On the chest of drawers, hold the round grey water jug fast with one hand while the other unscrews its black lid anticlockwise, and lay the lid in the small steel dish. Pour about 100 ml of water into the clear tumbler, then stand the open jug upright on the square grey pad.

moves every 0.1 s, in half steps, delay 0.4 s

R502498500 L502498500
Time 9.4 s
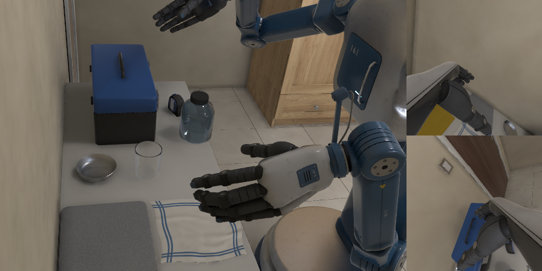C535 R487628600432536436450541576136t521485675i530648677m506649678r482650673l460647646e575669691 L527636416430548553560500580136t521515675i530352677m506351678r482350673l460353646e635706433

hold
Ri501500500m501500500r500485502l500497502
Ri503500500m502500500r501441491l502469509
Ri503500500m503500500r502416458l509424494
Rr503430425l510414454
Rr501468434l506446436
Rr501495466l501486452
Ri501500500l500501479
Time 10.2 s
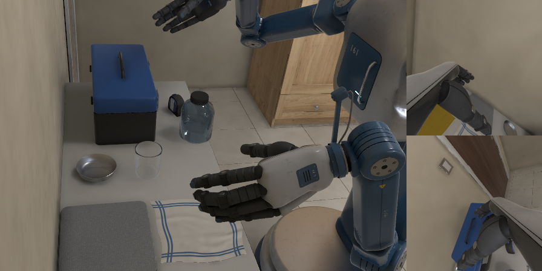C535 R487628600432536436450541576136t521485675i532648677m508649678r483588661l464608655e575669691 L526635416430548553560500580136t521515675i530352677m506351678r482350673l460353646e635706433

Ri501498501r501501497l501502491
R504498500502500500500t500504501i500493501m500496500l501501495 L502500506
R506500496504498498500t500507502i500490501m500493500 L502504514
R508502492506496496500t500509501i500489500m500490500 L502510530500502502500
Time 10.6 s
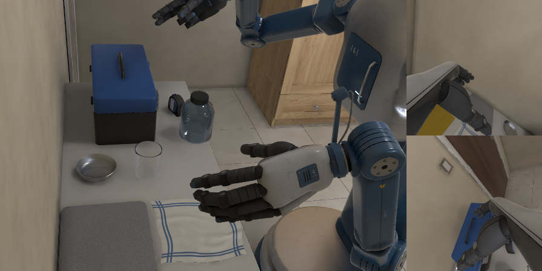C535 R487628600432536436450541576136t521484675i533648677m509649678r485557596l469555590e575669691 L526635416430548553560500580136t521515675i530352677m506351678r482350673l460353646e635706433

R510504488508496494500t500510501i500491500m500490500 L503518546500506502500
R514508484514494492500t500511500i500490500m500489500 L503528566502508500500
R518508478518492490500t500510500i500490500m500489500 L503534584502508500500
R522512472520490486500t500509500i500491500m500489500e462466486 L503538594502508502500
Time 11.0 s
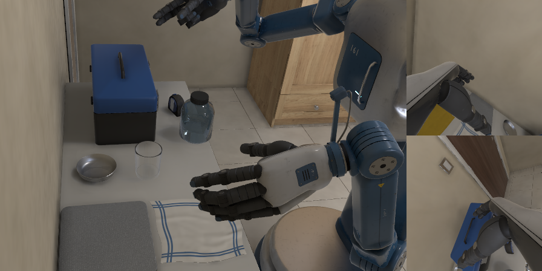C535 R488629599433539436450540577127t522491677i534637678m509642678r486557593l469556585e574669691 L526637419430547553560500580136t521515675i530352677m506351678r482350673l460353646e636707435

R522514468524488484500t500509500i500496500m500495500e458448492 L501540598502510502500
R522514468526488484500t500502500i500497500m500495500e458440494 L501542598502510502500
R524514466526488484500t500502500i500499500m500496500e456440490 L503542598502510502500e533530558
R524514466524488484500t500502500e458442488 L503538594504510502500e548522523
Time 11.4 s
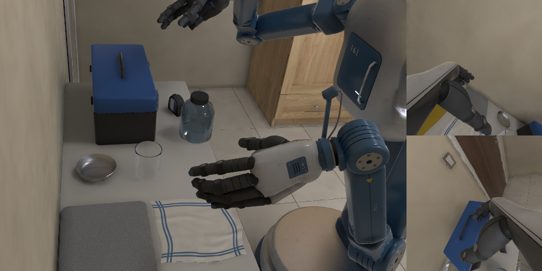C535 R492632594440551438449535579101t522504677i533625678m509628678r486557593l469556585e568664688 L527644436432547557564500577136t521515675i530352677m506351678r482350673l460353646e640714445

R522512468522488486500e462436490 L503536588504510502500e546516515
R520510470520488486500t500498500e468422498 L503534582502510502500e538514522
R520510472520490486500t500506500i500496500m500496500r500500499l501500498e470412500 L503534582502508502500e542508508
R520512472520490486500t500500499i500499500m501500500r500500501l501500500e470410494 L503534582502508502500e540508510
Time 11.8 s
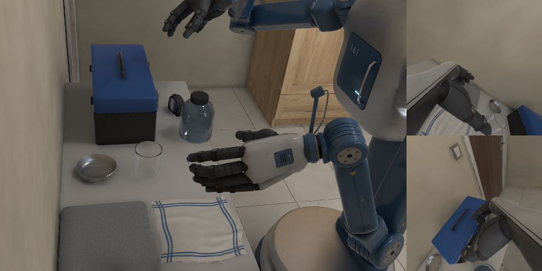C535 R496637587451568446446525580092t522509677i533622678m509622678r486557593l469556585e559651686 L527653458436545562569500572136t521515675i530352677m506351678r482350673l460353646e648720456

R520512470522488484500t500502500i500499500m500499500r500499500e470412488 L503536582502508502500e530512532
R520512468522488484500i500502500m500502500r500500501e470412480 L501536586502510502500e530508518
R522512466522488484500e468414470 L501538592502510502500e532504508
R524514464524488484500e468416462 L501540594504510502500e528506516
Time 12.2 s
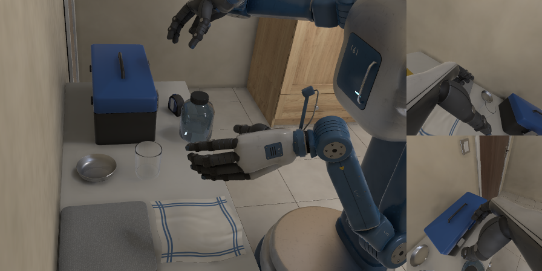C535 R501641581462580454443518580086t522512677i533620678m509620678r486557593l470556584e552633685 L527661476439544566573500568136t521515675i530352677m506351678r482350673l460353646e657723459

R524516464526488484500e467418454 L503542596504510502500e526504506
R522516462526488482500e469424446 L503542598502508502500e522504514
R522516462524488482500e469430442 L501542598502508500500e516502508
R524516462524488484500e473434438 L501540598504510502500e510500506
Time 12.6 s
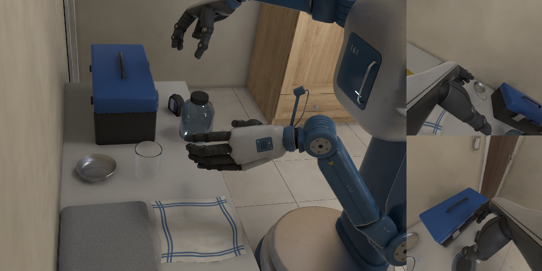C535 R506645575474591467438511578089t522511677i533622678m509622678r486557594l470556585e545615679 L527670497443542571578500563136t521515675i530351677m506351678r482350673l460353646e664725464

R524516464524488486500e475442436 L501540596502510502500e508502512
R522514466522490486500e477452436 L503542594502510502500e500502504
R518510472518492488500e483462446 L503536584502508500500e496502506
R514508478514492490500e488472456 L501530568502506500500e494502508
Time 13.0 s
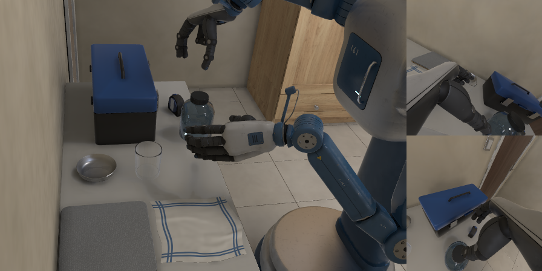C535 R511650568488598483433505574089t522511677i533622678m509622678r486557594l470556585e539599667 L527679519447540575582500558136t521515675i530351677m506351678r482350673l460353646e668726466

R510506484510494494500e492478468 L501518550502506500500e490498494
R508504490506496496500e496480476 L502512532e488496480
R506502494504498498500e498486486 L502506514500502500500e490496482
Re500494492 Le494498490
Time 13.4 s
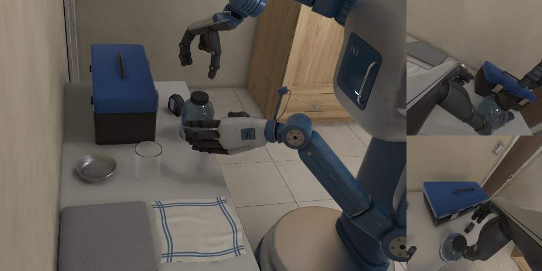C535 R515654563498600497428501569089t522511677i533622678m509622678r486557594l470556585e535590655 L527687537451539578585500553136t521515675i530351677m506351678r482350673l460353646e668726470

L502498500
R504498500
hold
hold
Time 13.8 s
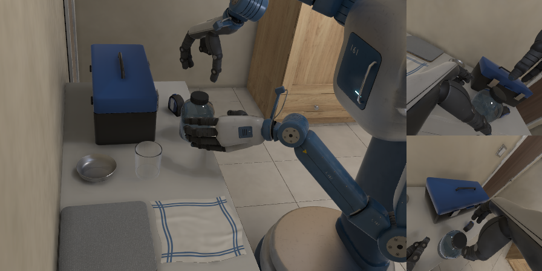C535 R516655561500600500427500568089t522511677i533622678m509622678r486557594l470556585e535587652 L527689542452539579586500552136t521515675i530351677m506351678r482350673l460353646e667726467

hold
R504496498 L504496498
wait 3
R504504500e500498498 L498502504
R504510500e502490496 L494506512
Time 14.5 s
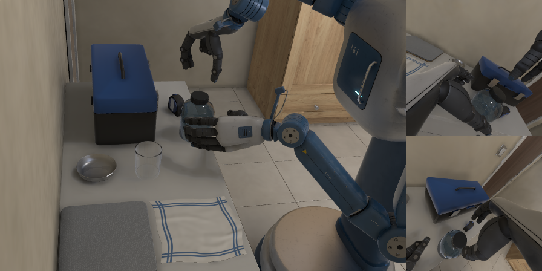C535 R516654561500600500427500568089t522511677i533622678m509622678r486557594l470556585e535587652 L527689541452539579586500552136t521516675i530351677m506351678r482350673l460353646e667726467

R504514498e502486496 L490514524
R504516498e502486494 L486518532502500500500e482500506
R504524500e502482492 L478522542e470496496
R504534498e502478488 L473526548e460496494
R502536498e502476484 L473524552e452494491
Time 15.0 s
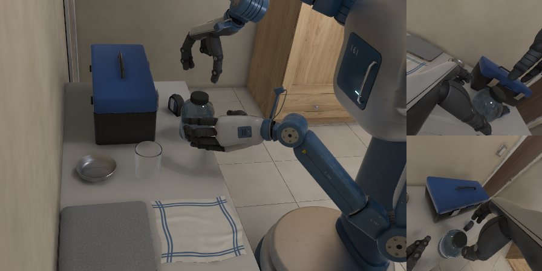C535 R516656561500600500427500568089t522511677i533622678m509622678r486557594l470556585e535585651 L526690543453539579586500551136t521515675i530351677m506351678r482350673l460353646e666726470

R504534498e502476484 L475522548e448492485
R504526498e502480486 L478518540e458494494
R504518500e502486488 L482512532e466494498
R504512500e500486488 L488508524e470494492
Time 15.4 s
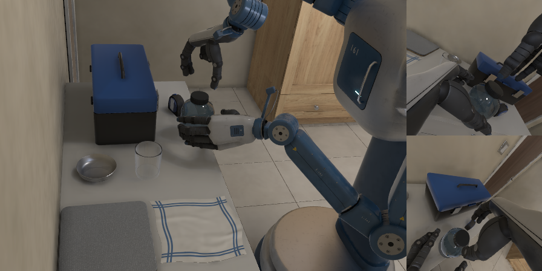C535 R517663561500600500427500568089t522511677i533622678m509622678r486557594l470556585e535580649 L521695553453538579586500551136t521516675i530351677m506351678r482350673l460353646e659725469

R504512498500500498500e500488488 L494504514e476494488
Re500494492 L498502506500500500500
R502500498500500500500 L500498500
hold
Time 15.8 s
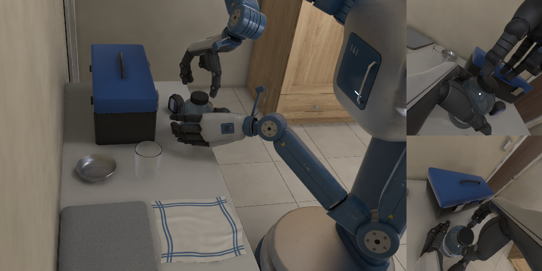C535 R517669561500600500427500568089t522511677i533622678m509622678r486557594l470556585e536576647 L516699561453538579586500551136t521516675i530351677m506351678r482350673l460353646e651724468

hold
R502506500i500499500m500498500 Li500501500m500502500r500502500l500501501
R502514500t500503500i500496500m500495500 Li500505501m500505500r500505500l500503502
R502518500 L502498500i500505501m500505500r500505500
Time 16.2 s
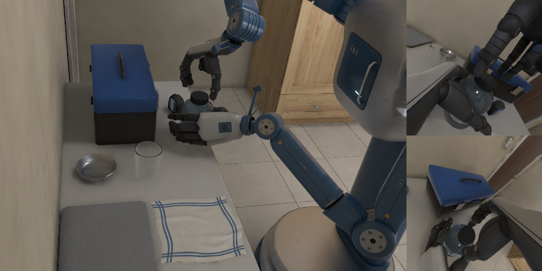C535 R517671561500600500427500568089t522511677i533622678m509622678r486557594l470556585e536574646 L515700563453538579586500551136t521516675i530351677m506351678r482350673l460353646e650724467

R502518500i500496500m500495500 Li500507501m500505500r500505500l500502501
R502518500t500503500i500496500m500495500 Li500506500m500505500r500505500l500503502
R502518498i500495500m500495500 Lm500505500r500505500l500505502
R502516498500500502500t500503500i500495500m500495500 Li500504500m500505500r500505500l500504502
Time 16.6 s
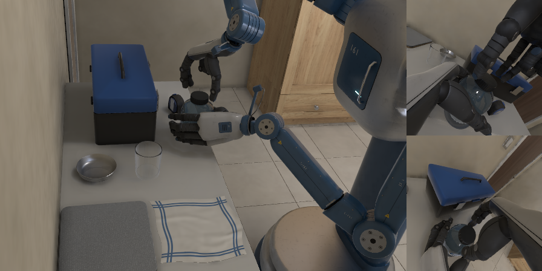C535 R517673561501600500427500568085t522513677i533619678m509619678r486557594l470556585e536576646 L515700563452538579586500551136t521516675i530355678m506354678r482354673l460355647e650724467

R502516498t500503500i500495500m500495500 Li500505500m500505500r500505500l500501500
Rt499504500i500495500m500495500 Li500505500m500505500r500505500l500498499
R504502500t499504500i500495500m500495500 Li500504500m500505500r500505500l500502501
Rt500504500i500495500m500495500 Li500504500m500505500r500505500l500502501
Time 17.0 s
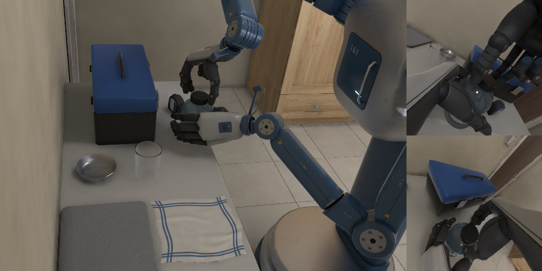C535 R517677561501600500427500568076t522516677i533614678m509613678r486557594l470556585e534579645 L515700563453538579586500551133t521516675i530362678m506360678r482360673l460361650e650724467

Rt500505500i500494500m500495500 Li500505500m500505500r500505500l500505502
Rt500505500i500494500m500495500 Lm500505500r500505500
Rt500505500i500494500m500495500 Li500505500m500505500r500505500l500503501
Rt500500499i500494500m500495500 Li500505500m500505500r500505500l500503501
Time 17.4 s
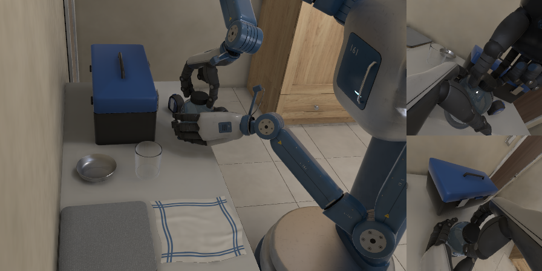C535 R517679561500600500427500568067t521520677i533609678m509607678r486557594l470556585e534580645 L515700563453538579586500551128t521516675i530368678m506366678r482366673l461364651e650724467

Ri500494500m500495500 Li500505500m500505500r500505500l500505502
Ri500499500m500495500 Li500505500m499500500r499500500l500508501
Rt500503500i500498500m500499500 Li500505500m500499500r500499500l500507501
Rt501521497i499491497m500493497r500500498l500500498 Lt500495502i501500500m500501500r500501500l500504500
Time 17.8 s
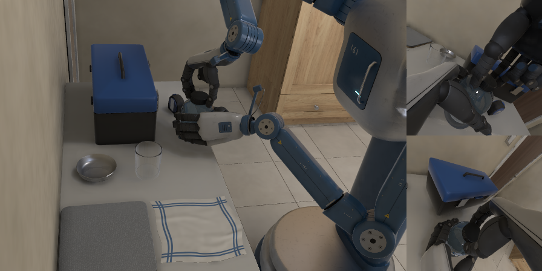C535 R517679561500600500427500568055t521524677i533600678m509600678r486557594l470556585e534580645 L515700563453538579586500551121t521516675i530374678m506373678r482372672l461369653e650724467

Rt501519498i499491498m500494498r500500496l500500496 Lt500478505i500507500m500506500l500501500
R502498498t501519498i499490498m500492498r500500496 Lt500460506i500517499m500510499r500505500l500502500
Rt501519497m500491497r500500496l501501496 Lt501448504i499526498m500514498r500507500l500504501
Rt501520497i499489498r500501497 Lm500515498r500508500l500505501
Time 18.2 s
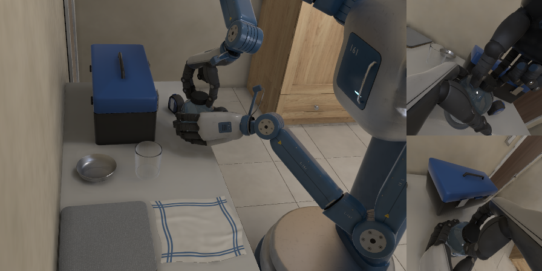C535 R517679561500600500427500568054t521523677i534598679m509597678r486557594l470556585e534580645 L515700563453538579586500551119t521516675i530379678m506374678r482373672l461377655e650724467

Rt501521496i499489497r500501497l500501498 Lt500456502
Lt499458502l501505501
Rt501523496i498488497m500490497r500501498l500500499 Lm501515498
hold
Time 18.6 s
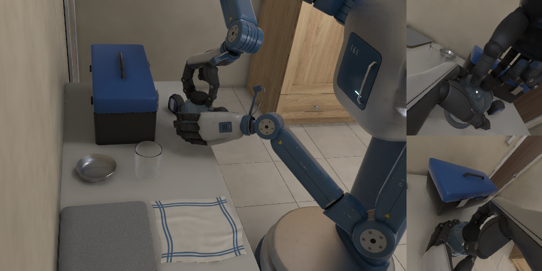C535 R517679561500600500427500568051t521525677i534598678m509597678r486557589l470556580e534580645 L515700563452538579586500551105t523503678i530379678m505375678r482373672l461377655e650724467

Rt502525496i498487497m499489497l501500499
Lt497459502r501508500
Rt502527495i498486497m499488496r499501499l500501499
hold
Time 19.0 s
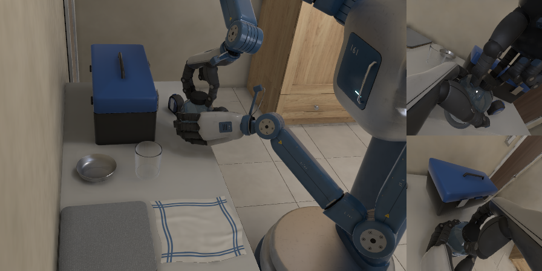C535 R517679561500600500427500568050t521525677i534598678m509596678r486558586l469557578e534580644 L515700563452538579586501552104t523502678i530379678m505375678r482373672l461377655e650724467

Rt502529494i498485496m500487495r499501498l500500499
hold
R502498500500498500500t502531493i498484495m500486495l501500499
R502498500500486500500 Lt497460502l502505501
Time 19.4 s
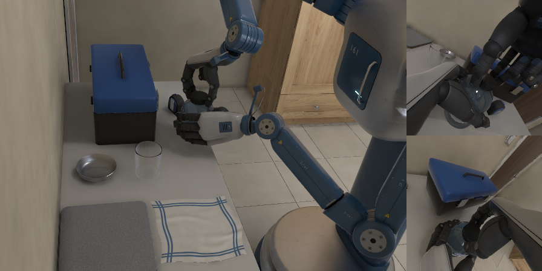C535 R517679561500600500427500568050t521526677i534598678m508596678r486559585l469558577e534580644 L515700563452538579586501552104t522502678i530379678m506375678r482373672l461377655e650724467

R502498498500474500500t502533493i498483496r500500499l501500499e506496522
R500498498498462500500
R500498498498452500500t497535492i498481495m500486495e517496546
R500498496498436500500
R500498494498422500500t490537490i498479494r500501499l500501499e533502584
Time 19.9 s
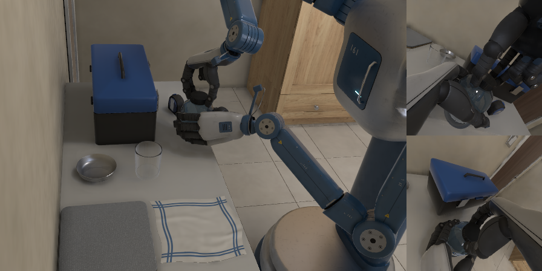C535 R517679561500600501423499563050t524525677i534598678m509595677r485559584l469558576e535579646 L515700563452539579585501552104t522502678i530379678m506375678r482373672l461377655e650724468

R500500494498416500500t488537490 Lt494461501
R502500492496412500500t483538490i499477494r500501499e545516600
R504500492496410500500t479538489i500476493l501500499e549518601
R506500492496410498500t479539489r500500499e551518595 Lt492463501i500527498
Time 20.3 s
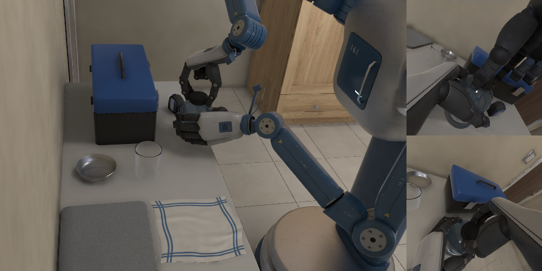C535 R516679561500600501407500536048t532526677i533599678m508592676r486559583l469558576e538578654 L515700562451539578585500553104t523502678i529378678m506375678r482373672l461377655e651724468

R506500494494418498500t495538489m500485494e547518579
R506498496494428498500t504538490i497478494m500482494r500501499
R506498500496438498500t508539489m500481493
R506498498498446496500t509540489i496477494r499501499l500501499e520478518 L500500498
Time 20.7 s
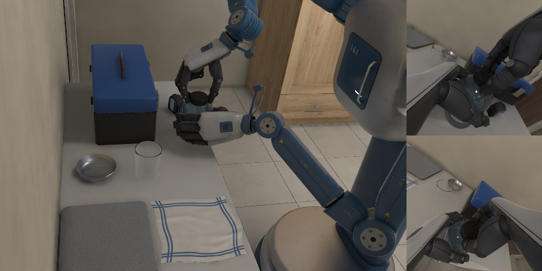C535 R516679560499600503405500469047t517528676i534598678m508595677r486560582l469559574e548579676 L515700563451539578585500553102t521500678i530379678m506375678r482373673l461377655e651724468

R506498498498450496500t510541488i496477493m499480493
R506498498498454496500e508476498
R506498500498458498500t510543487i496475492r500500499 Lt497463502
R506498498500458498500e494524504 L500500498
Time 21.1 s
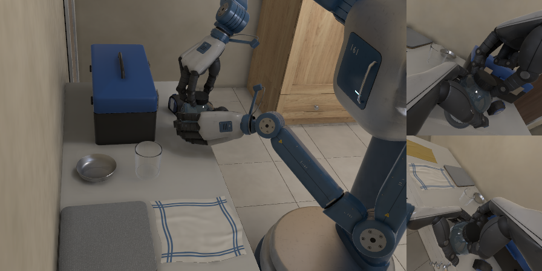C535 R516679559499600501432500427047t513529676i535597678m509596677r486561581l469558574e554579685 L515700563452539579586500552103t520501678i530379678m506375678r482373673l461376655e650724467

R506498498500460498500e490556512
R506500498500458496500e486572512
R508498498500454496500t509544487m499480493r500501499l500500499e484572506
R508498498500450498500
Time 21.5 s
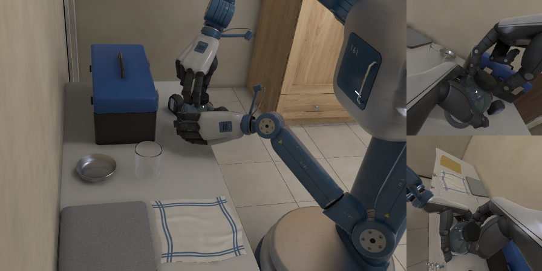C535 R516679559498600500461499408047t516529676i535598678m509596677r485561580l469559573e556578686 L515700563452539579586500552103t520502678i530379678m506375678r482373673l461377655e650724467

R510498498500448498500
R510498498502440496500t510544486i496474492
R510498500502432496500e464538460 Lt498462502l501506501
R510500500502426496500e457530446 L498500496
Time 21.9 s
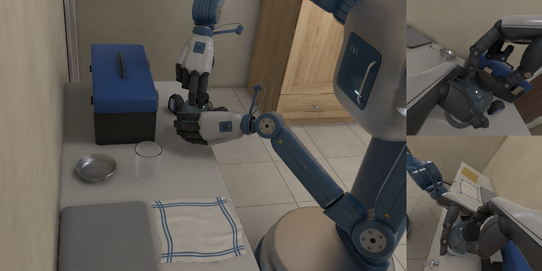C535 R516679559499600500493500400047t517528676i535598678m508595677r486561580l468559572e553591687 L515700563452539579586500552104t520502678i530380678m506375678r482373673l461377655e650724467

R510498500502422498500e453526435
R510498500504420498500e451516423 Lt499462502l501506501
R510498502504420498500e453510419
R508498502504440496500
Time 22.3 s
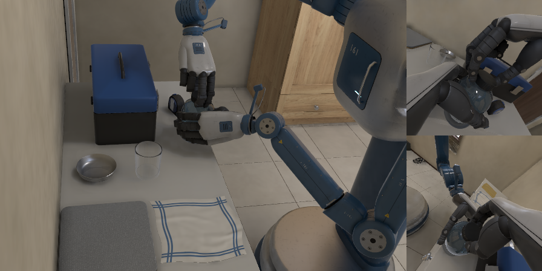C535 R517678558498600499532500405047t519528676i534598678m508594677r486561579l468559572e549597683 L515700563452539579586501552104t520503678i530380678m506375678r482373673l462377655e650724467

R506498502504472496500
hold
R506498502504500500500
R506498502t509546486m500482493 Lt499463503r501508500l500506501
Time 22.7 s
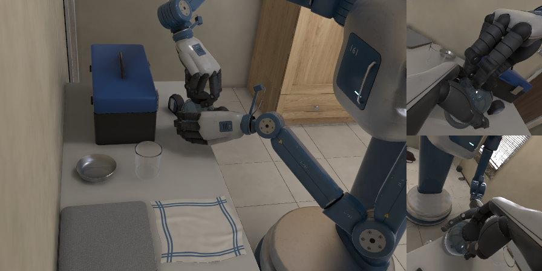C535 R518678558499600498583500444047t519527676i534598678m508594677r486561579l468559572e539601668 L515700563452539579586501552103t521503678i530380678m506376678r482374673l462377655e650724468

R502498498500500500500
hold
hold
hold
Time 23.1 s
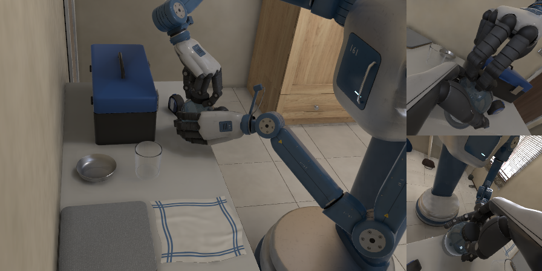C535 R518678558499600499587500450047t519527676i534598678m508594677r486561579l468559572e538601666 L515700563452539579586501552103t521503678i530380678m506376678r482374673l462377655e650724468

hold
R502498498500500500500
hold
hold
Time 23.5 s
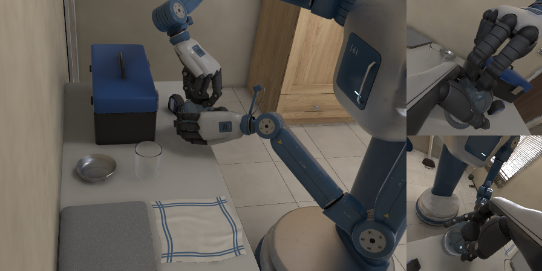C535 R517679558499600498587500450047t520527676i534598678m508594677r486561579l468559572e538601666 L515700563452539579586501551106t521505678i530380678m506376678r482374673l461378655e650724467

Lt499462503i498525498l501507501
R502498498500500500500
hold
hold
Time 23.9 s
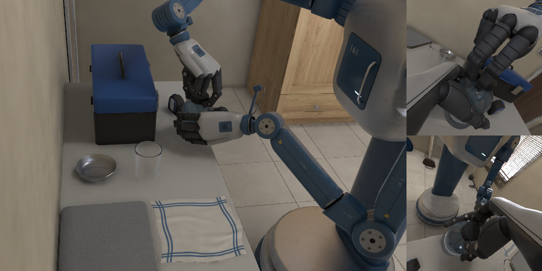C535 R517679558499600498587500451047t521527676i534598678m508593677r486561579l468559572e538602666 L515700563452539579586501551106t521505678i530380678m506376678r482374673l461378655e650724467

hold
Rt505535491i497479494m500487495
Rt501512499i499493499m500496499
Rt500499500i500501500m500501500
hold
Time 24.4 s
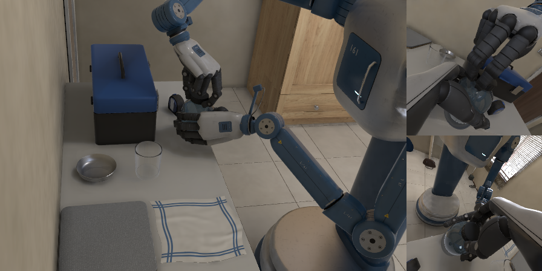C535 R517679558499600498587500451047t522527676i534598678m508593677r486561579l468559572e538602665 L515700563452539579586501551105t522505678i529380678m506376678r482374673l461378655e650724467

Ri500501500m500501500
Rt501500500i500501500
Rt501498500i500503500m500503500
Rt500496500i500507500m500510500r500498503l501498503
Rt500494500i500509500m501516500r500496505l501499505
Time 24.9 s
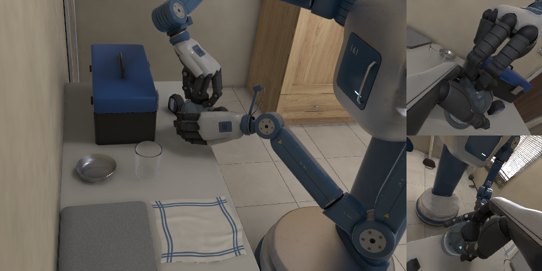C535 R517678558499600498587500451052t521525677i534600678m508595677r486561579l468559572e538602666 L515700563452539579586501551105t522505678i529380678m506376678r482374673l461378655e650724467

Rt500494500i500510500m501515501r500497510l501497508
Rt500498500m501508500
Rt500501500r500500506l500500504
R504498500502506500500r500500503l501500502
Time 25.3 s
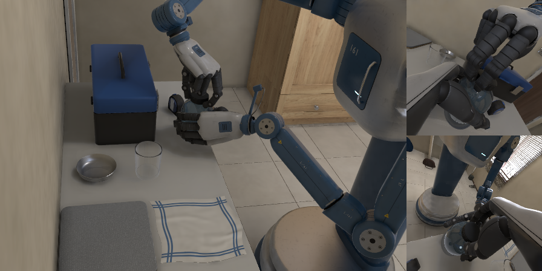C535 R517679558499600498587499451060t522522677i534605678m508602677r486560581l469558574e538602666 L515700563452539579586501551105t522505678i529380678m506376678r482375673l461379655e650724467

R506498504504538500500r500500503l501500502
R506496508504570500500r500500503l501500502e535492564
R506496510500584500500l500500502e547482577
R506494506498586500500l500499502e551482577
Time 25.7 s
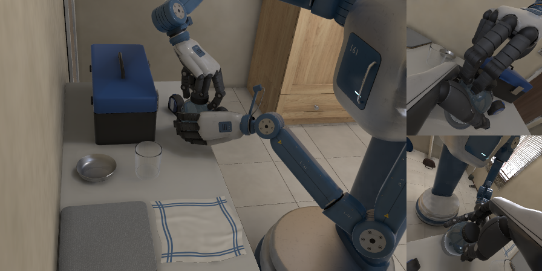C535 R517679558499600498587500450073t522519677i534613678m509613678r486558590l469557581e538602666 L515700563452539579586500551105t522505678i529380678m506376678r482375673l461379655e650724467

R504494502496580502500 Lt497461503i499524498m500513499l502506501
R502494500496568502500e539476548
R502496500496560502500l501500500
R502496500498556502500
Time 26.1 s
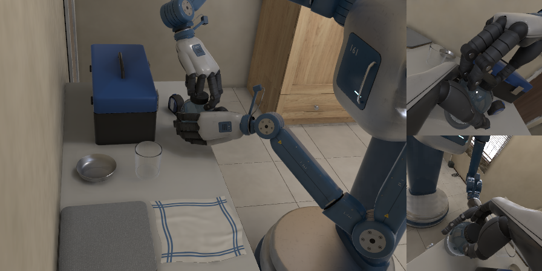C535 R518679560500600502552501415072t522520677i534613678m509613678r486557594l469556584e547598680 L515700563452539579586501551105t522505678i529380678m506376678r482375673l461379655e650724467

R504496500498552502500
R504496500498550504500
R504496500500548504500
R504496498500546502500
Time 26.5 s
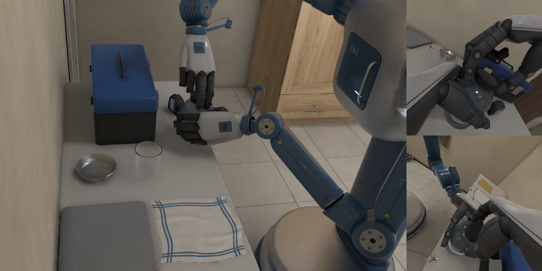C535 R518679560501600501504501400072t522520677i534613678m509613678r486557594l470555585e554592688 L515700563452539579586501551106t522505678i529380678m505376678r482375673l461378655e650724467

R502496498500544502500
R502498498502546502500
R502496498502548502500
R504496496500548502500
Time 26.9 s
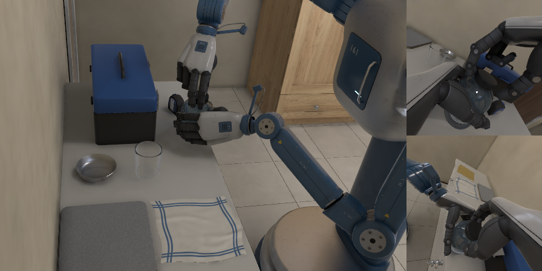C535 R518678561501600500467500406072t522520677i534613678m509613678r486557594l470555584e557586691 L515700563452539579586501551106t522505678i529380678m505376678r482375673l461378655e650724467

R504498496502552504500
R502498496502560504500
R502498496502566502500e461494448 Lt496461502m501513498
R502498496502572502500
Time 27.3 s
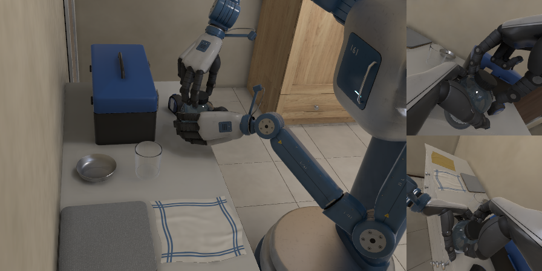C535 R518678561501600500436501423072t522520677i534613678m509613678r486557594l470555584e556587690 L515700563452539579586501551106t522505678i529380678m505376678r482375673l461378655e650724467

R502496496504578502500e445484413
R504498496504586500500
R502498496504592500500e441482379
R502498496506596500500
